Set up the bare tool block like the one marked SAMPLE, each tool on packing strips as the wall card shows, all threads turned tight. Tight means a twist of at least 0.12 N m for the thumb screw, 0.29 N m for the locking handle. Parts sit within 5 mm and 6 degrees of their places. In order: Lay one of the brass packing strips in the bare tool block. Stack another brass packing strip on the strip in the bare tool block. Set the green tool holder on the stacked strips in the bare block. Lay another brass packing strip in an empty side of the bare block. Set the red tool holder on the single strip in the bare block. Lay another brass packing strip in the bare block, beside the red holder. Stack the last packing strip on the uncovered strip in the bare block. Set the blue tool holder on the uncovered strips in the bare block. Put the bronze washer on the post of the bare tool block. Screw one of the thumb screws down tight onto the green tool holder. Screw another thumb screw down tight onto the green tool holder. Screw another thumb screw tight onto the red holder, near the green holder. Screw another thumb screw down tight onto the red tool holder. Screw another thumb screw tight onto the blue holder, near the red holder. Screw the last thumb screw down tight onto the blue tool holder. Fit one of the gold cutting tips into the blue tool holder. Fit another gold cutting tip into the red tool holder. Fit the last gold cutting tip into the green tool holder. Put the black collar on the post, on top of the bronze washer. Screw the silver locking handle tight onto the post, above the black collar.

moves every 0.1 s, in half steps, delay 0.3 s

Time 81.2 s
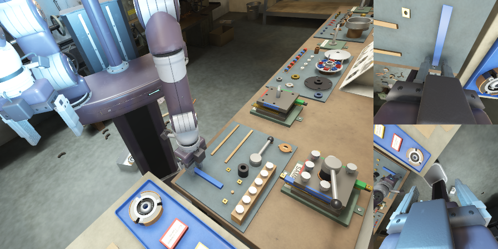C542 R415573335500600499401500488094e391484392 L485649356500600500433500425032e483525376

hold
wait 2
L501486501
L503474503
L513464510
L528458523
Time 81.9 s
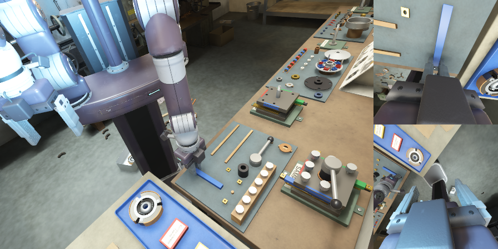C542 R415573335500600499401500488094e391484392 L485650356500600500433500425016e482525376

L552454542
L575456561
L588464574
L590470582
L589476587
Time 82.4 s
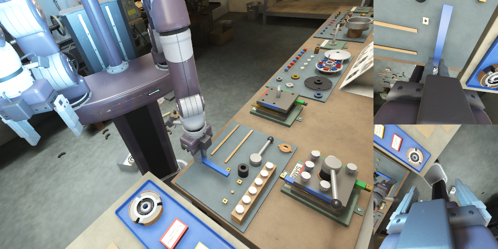C542 R415573335501600500401501488094e391484392 L494639363500600499433500425016e487517382

L586480589501500499500
L582486591
L580490592
L577494595501500499500
L574498598
